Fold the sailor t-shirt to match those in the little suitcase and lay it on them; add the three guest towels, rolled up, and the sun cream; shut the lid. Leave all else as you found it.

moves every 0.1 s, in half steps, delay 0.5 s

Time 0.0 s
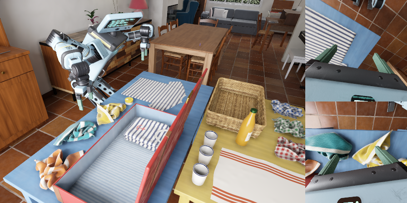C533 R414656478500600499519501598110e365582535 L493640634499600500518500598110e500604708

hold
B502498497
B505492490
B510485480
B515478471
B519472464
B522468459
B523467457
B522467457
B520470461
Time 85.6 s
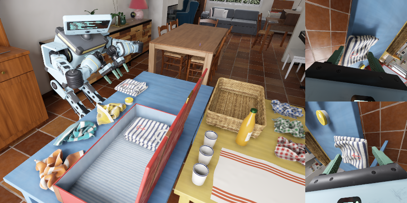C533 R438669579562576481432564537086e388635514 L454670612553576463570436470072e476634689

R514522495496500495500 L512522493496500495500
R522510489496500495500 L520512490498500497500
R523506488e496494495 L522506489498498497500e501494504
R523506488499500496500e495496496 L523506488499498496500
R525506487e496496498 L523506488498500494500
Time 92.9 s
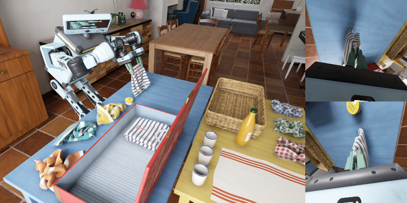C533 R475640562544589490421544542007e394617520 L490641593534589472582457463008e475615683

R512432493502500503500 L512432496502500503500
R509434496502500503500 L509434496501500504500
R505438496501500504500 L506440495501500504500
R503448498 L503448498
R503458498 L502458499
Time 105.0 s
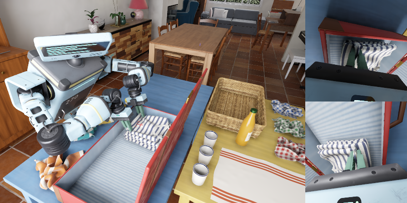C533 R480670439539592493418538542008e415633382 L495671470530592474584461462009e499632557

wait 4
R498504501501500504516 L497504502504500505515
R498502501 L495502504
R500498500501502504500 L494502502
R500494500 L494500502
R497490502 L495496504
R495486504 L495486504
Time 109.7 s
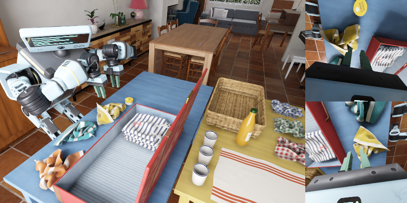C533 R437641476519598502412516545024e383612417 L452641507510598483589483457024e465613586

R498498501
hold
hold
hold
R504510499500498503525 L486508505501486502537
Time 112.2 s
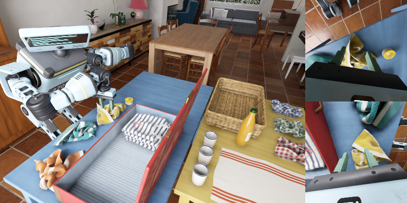C533 R446660472503600505404502528049e388622420 L424657514501600500586499551061e464610579

hold
hold
R502498499
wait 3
R499522508497496502497 L497530500500486500507
R495544516495494504500 L496558498500472500500
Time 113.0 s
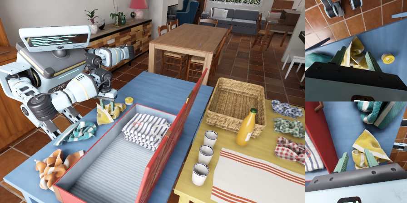C533 R446661472503600505404501528049e388623421 L423658515500600500583500556061e464610579

R495554521495496504500e511518512 L494570499500466500500
R497552520494496502500e512514513 L494566499500468500500
R497544512 L494554499498480501500
R498536504 L497540500
R499532498 L500534500
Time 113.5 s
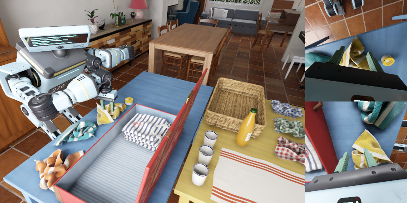C533 R446664473501600503403501526046e389624421 L422663515500600500579500562068e464612579

R499532498 L500534500
R500534500 L500534500
R500530500 L500530500
R500518500 L500520500
hold
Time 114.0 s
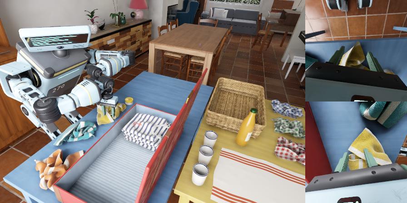C533 R445677476500600500403500524046e391630423 L421678514500600500566500575068e465621577

hold
hold
R500506500
R500510500
hold
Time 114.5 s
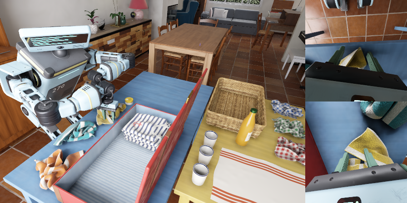C533 R445683476500600500403500524046e390633423 L421685514500600500566500575068e465625577

hold
hold
hold
hold
hold
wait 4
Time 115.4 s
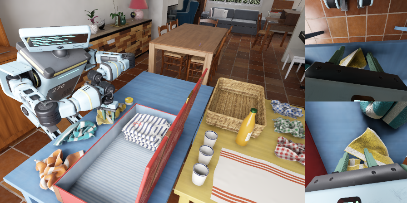C533 R445683476500600500403500524046e390633423 L421685514500600500566500575068e465625577

R500494497499502498494 L506500498
R502484496499504498500 L512500496
R510486490499510498494
R515496487500514500500
R510510490500510500500 L500500500
R504518495
R500512497
hold
R500500500
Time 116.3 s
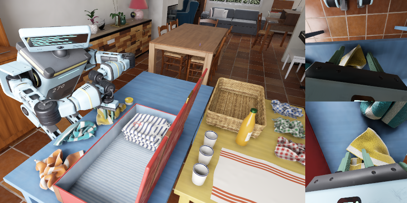C533 R447681474500600500405500531034e390632423 L423685514500600500566500575068e465625578

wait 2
R498506501
R496512501
R497512500
R498510501
hold
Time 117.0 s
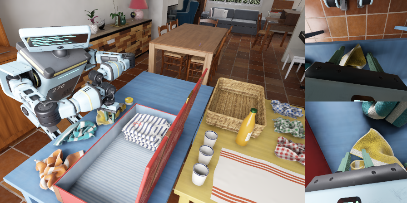C533 R448684474500600500405500532034e390634423 L423685514500600500566500575068e465625578

hold
R500508500
R500506500
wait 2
R498506501500500500490
R494508502500500500490
R494506502499500498490
R492506503500500500490
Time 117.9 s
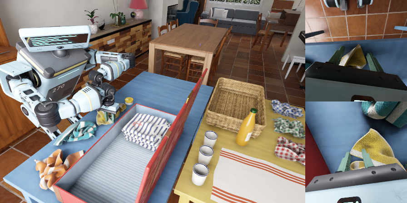C533 R447685474500600500405500532034e390634423 L423685514500600500566500575068e465625578

R494508502500500500492
R492506503500500500493
R494506502
R496508501500500500495
hold
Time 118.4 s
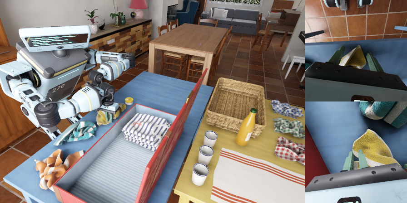C533 R446685474500600500405500532014e390635423 L423685514500600500566500575068e465625578

hold
hold
R497506500
hold
hold
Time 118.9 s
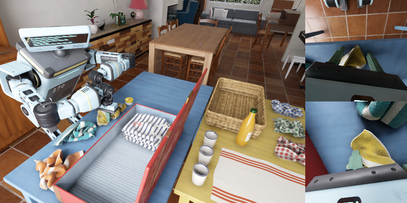C533 R445685475501600500405501532000e389635422 L423685514500600500566500575068e465625578

L500500500503500500460
L500500500503500500460
L502500499500500500460
L502500499500500500460
L500500500500500500462
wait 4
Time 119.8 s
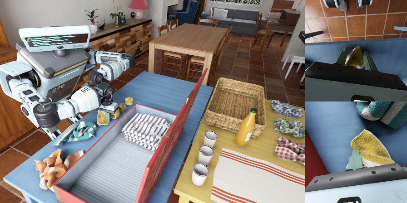C533 R445685475501600500405501532000e389635422 L423685514500600501566500575038e465625577

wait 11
R500488500500500503511
R502468499
R505448496
R505440494
R504460495
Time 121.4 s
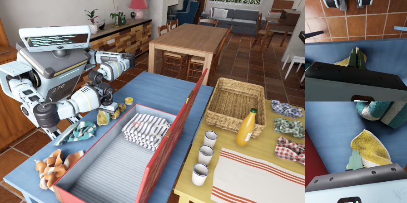C533 R445685475501600500405501532000e389635422 L423685514500600501566500575003e465625577

hold
hold
R500500500
R500500500500498500540
R500500500500486500540
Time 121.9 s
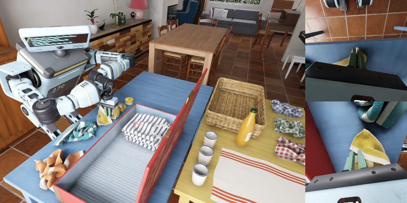C533 R446673474500600500405500532011e390629422 L423685514500600501566500575003e465625577

R502500499500474500540
R502500499500468500532
R500500500500466500500e500490500
R499500498500464500500
R499498498500466500500
R499500498501466502500
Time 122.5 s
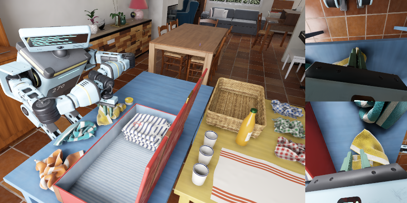C533 R446673473500600500403500525038e390629423 L423685514500600501566500575003e465625577

R502500499500466500500
R502500499502466499500
R500498500502466499500
R499498498500466500500
R500500500500466500500
